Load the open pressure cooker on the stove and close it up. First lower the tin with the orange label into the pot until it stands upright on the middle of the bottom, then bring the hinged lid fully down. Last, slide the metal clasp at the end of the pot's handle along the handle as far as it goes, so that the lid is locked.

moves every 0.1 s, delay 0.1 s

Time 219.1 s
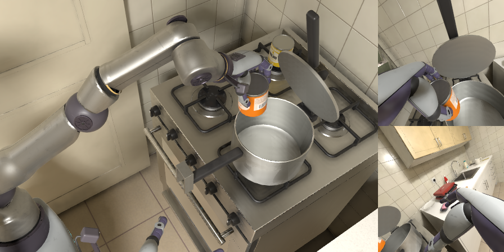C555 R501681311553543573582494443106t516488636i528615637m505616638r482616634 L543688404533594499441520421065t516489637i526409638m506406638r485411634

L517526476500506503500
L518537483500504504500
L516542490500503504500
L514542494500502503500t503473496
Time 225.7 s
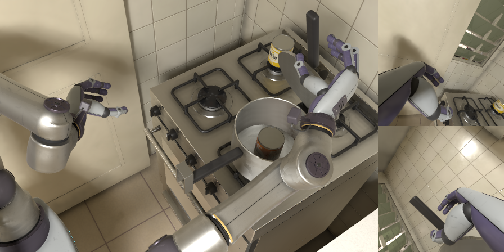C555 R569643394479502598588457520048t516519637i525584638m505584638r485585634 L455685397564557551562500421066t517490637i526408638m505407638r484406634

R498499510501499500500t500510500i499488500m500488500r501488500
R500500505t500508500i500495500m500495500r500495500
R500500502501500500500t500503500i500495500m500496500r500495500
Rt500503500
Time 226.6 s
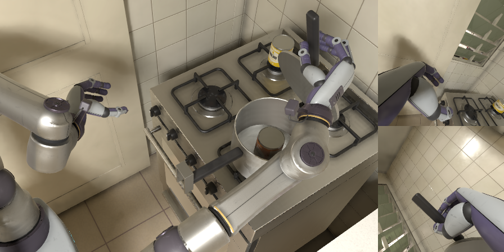C555 R568642399478500598588457519017t516534637i524567638m505568638r487568634 L455685397564557551562500421066t517490637i526408638m506407638r484406634

R497501498499499499500t500501500i500501500m500501500r500501500
R495502496498498497500i500501500m500501500
R492502494496497495500m500501501
R489504493494496493500
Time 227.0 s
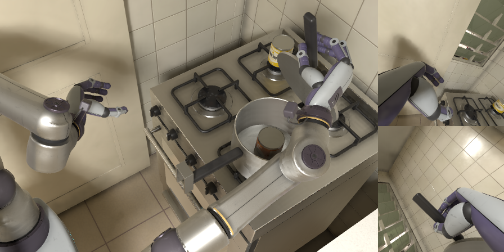C555 R566643398476502597586455522017t517535637i524568638m505568638r487568634 L455685397564557551562500421066t517490637i526408638m505407638r484406634

R484505490494495491500 L500500500
R482508488493494490500
R478510486492494489500
R475513485491495487500
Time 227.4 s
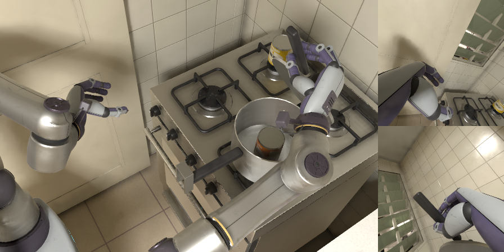C555 R559646393470516594577446533017t517535637i524568638m505568638r487569634 L455685397564557551562500421066t517490637i526408638m505407638r484406634

R473515485492496486500
R475517486493498487500
R476518486495499487500
R477518487496500488500
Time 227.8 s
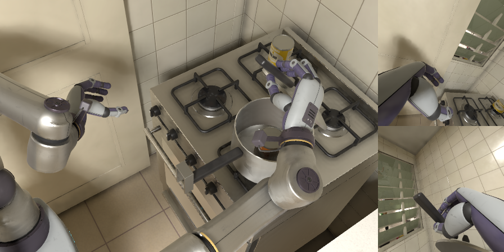C555 R548653387472532591564436542017t517535637i524568638m506568638r487569634 L455685397564557551562500421066t517490637i526408638m506407638r484406634

R479520489496501489500
R480520489497502489500
R482522489498502490500
R482523490498502490500
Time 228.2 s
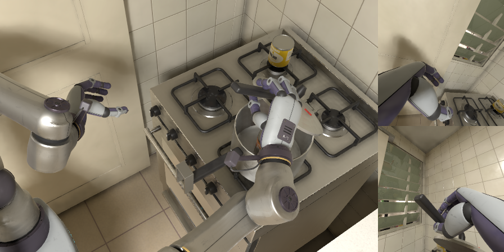C555 R540662382480540590554429544017t516535637i524568638m506568638r487569634 L455685397564557551562500421066t517490637i526408638m505407638r484406634

R483525491499501490500
R483526491499501490500
R484529491499501490500
R484532491500501489500
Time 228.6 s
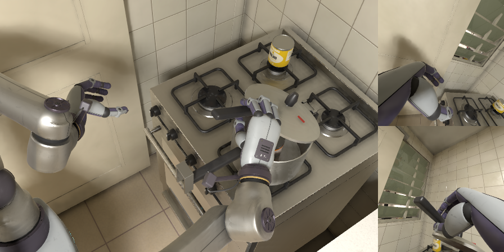C555 R532674377488544589544422544017t516534637i524568638m506568638r487569634 L455685397564557551562500421066t517490637i526408638m506407638r484406634

R486538491500500489500
R487539492500500489500t500501500
R489540494501499489500
R491537496501498490500
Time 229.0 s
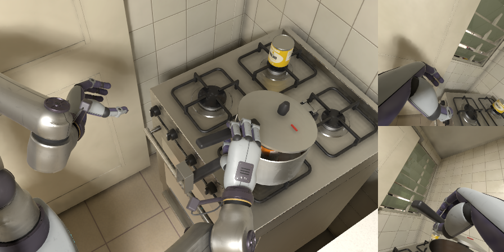C555 R526690374497545589531415543018t516534637i524568638m506569638r487569634 L455685397564557551562500421066t517490637i526408638m505407638r484406634

R495532498500498492500t500503499
R496526499500498493500
R498520500500499495500t501504499
R499514500500499497500m500499499
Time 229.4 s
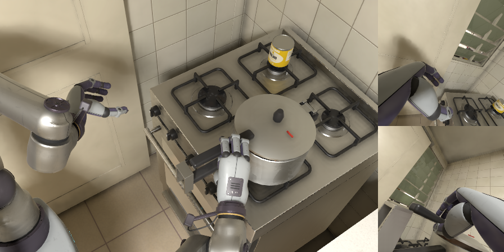C555 R524703373500544590519412543019t516533637i524568638m506569638r487569634 L455685397564557551562500421066t517490637i526408638m506407638r484406634

R500507500r500499499
Rt501505499
Rr500498499
Rt500506499m500498500
Rt500502499i500503500m500502500r500502500 L500501498
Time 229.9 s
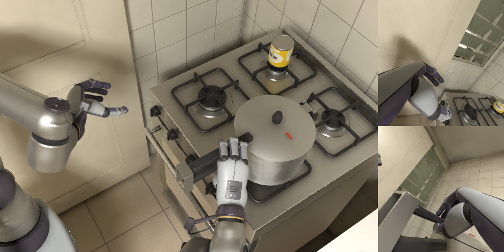C555 R524706373500544590517411543019t517533637i524568638m505569638r487569633 L455685397564557551562500421066t517490637i526408638m505407638r484406634

Rt500496499i501508500m500508500r499506500 L501504489498502500500
R500499500t500495499m500510499r499507500 L502508479497504500500
Rt500494499m500507500r499507500 L504511470496506500500
R500498499t501496499m500502500r500503500 L506514464495507500500
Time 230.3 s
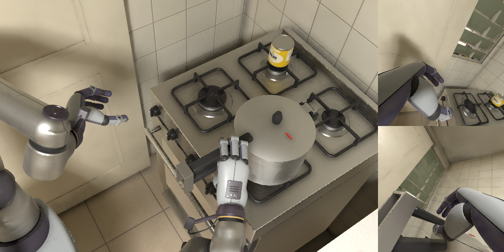C555 R524706373500544590517411543031t516529636i525576638m505577637r486575634 L455688390566559546559498419066t517490637i526408638m505407638r484406634

R502498492t501498500 L508515461494508501500
R506498483t500499501m500499500 L510517460494508502500
R509497474500499499500 L514517461494507502500
R511495467500498498500 L518517462495506502500
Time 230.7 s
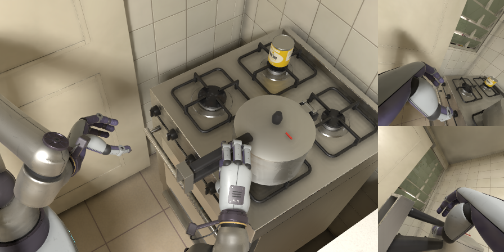C555 R526705368500544590517411543034t517526636i525576638m505577638r486578634 L459695373570563534550492414066t517490637i526408638m505407638r484406634

R512492461499496493500 L524516467498504501500
R512489459499493489500 L531516471500502501500
R512490461498490487500 L535516477502500501500
R510491465498490486500 L536513485503499499500
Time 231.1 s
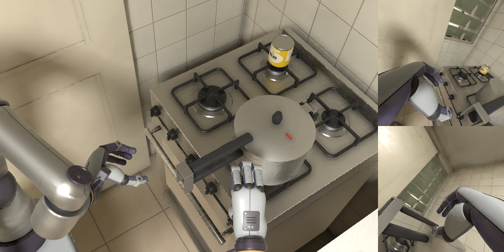C555 R531701351499545589503411545034t517526637i525576638m505577638r486578634 L471703359570565530546491412066t517490637i526408638m506407638r484406634

R509492467499490486500 L534510491504498498500
R507492471499491487500 L527508495504498498500
R506494478498492490500 L515504498502499499500
R504495484499494492500
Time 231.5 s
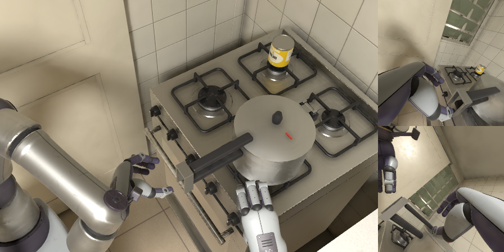C555 R534697337497548588478414546034t517526637i525576638m505577638r486578634 L484707356570562536549495413066t517490637i526408638m506407638r484406634

R502497491 L500500500
R501499496500499499500
R500500500 L500500500
hold
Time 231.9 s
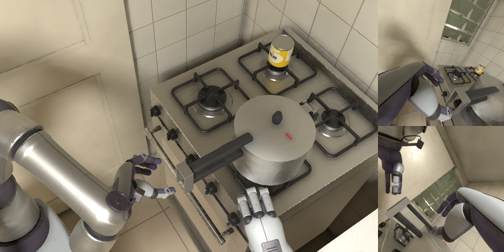C555 R535696334496549587472416546034t517526637i525576638m505577638r486578634 L484707356570562535549495413066t517490637i526408638m506407638r484406634

hold
hold
L509501499501499500500
L518502499503498499500
L523504501504497499500
